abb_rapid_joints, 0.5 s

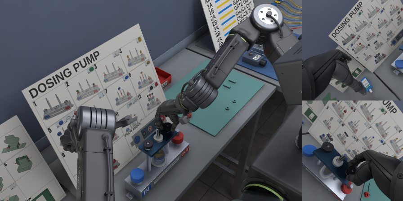R joints 120 24 -110 123 69 -70 98, 450 -3 168, 1 0 -100, 99 13 1, 21, tips 10 21 104, 21 53 105, 7 56 105, -9 36 47, -18 35 43. L joints 147 71 -121 117 95 -73 36, 466 290 303, 0 0 -100, -99 15 0, 60, tips 13 11 103, 13 -87 104, 5 -37 62, -9 -34 56, -18 -33 50. Torso joints 692. Base. Camera -7 587 934, 50 -56 -66, -76 -65 -2
T_ROB_R: MoveAbsJ [119.5,23.6,-110.4,123.2,69.5,-70.2,98.2], vmax, fine, tool0;
T_ROB_R: g_MoveTo 21.0;
T_ROB_R: Set_thumb [9.9,20.7,103.9];
T_ROB_R: Set_index [20.8,52.6,105.0];
T_ROB_R: Set_middle [6.5,56.0,105.5];
T_ROB_R: Set_ring [-8.8,35.7,47.0];
T_ROB_R: Set_little [-18.3,35.0,42.6];
T_ROB_L: MoveAbsJ [147.1,70.7,-120.7,116.6,94.9,-73.2,35.9], vmax, fine, tool0;
T_ROB_L: g_MoveTo 60.1;
T_ROB_L: Set_thumb [12.7,10.6,103.2];
T_ROB_L: Set_index [12.5,-87.4,104.3];
T_ROB_L: Set_middle [4.9,-36.8,62.1];
T_ROB_L: Set_ring [-8.5,-34.0,55.7];
T_ROB_L: Set_little [-18.0,-32.8,50.1];
Set_torso [691.9];
Set_base [0.0,0.0,0.0];

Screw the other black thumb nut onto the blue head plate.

T_ROB_R: MoveAbsJ [121.0,23.2,-112.0,123.1,70.2,-68.6,98.5], vmax, fine, tool0;
T_ROB_R: g_MoveTo 29.5;
T_ROB_R: Set_thumb [9.6,14.9,103.6];
T_ROB_R: Set_index [20.5,59.7,104.9];
T_ROB_R: Set_middle [5.6,62.8,105.7];
T_ROB_R: Set_ring [-8.9,35.8,47.9];
T_ROB_R: Set_little [-18.1,34.5,44.1];
T_ROB_L: MoveAbsJ [147.1,70.8,-120.8,116.7,94.9,-73.1,35.9], vmax, fine, tool0;
T_ROB_L: g_MoveTo 59.9;
T_ROB_L: Set_thumb [12.6,10.4,103.3];
T_ROB_L: Set_index [13.1,-89.1,104.2];
T_ROB_L: Set_middle [4.9,-36.8,62.0];
T_ROB_L: Set_ring [-8.6,-34.1,55.7];
T_ROB_L: Set_little [-17.6,-32.5,50.3];
Set_base [0.0,-0.1,0.0];
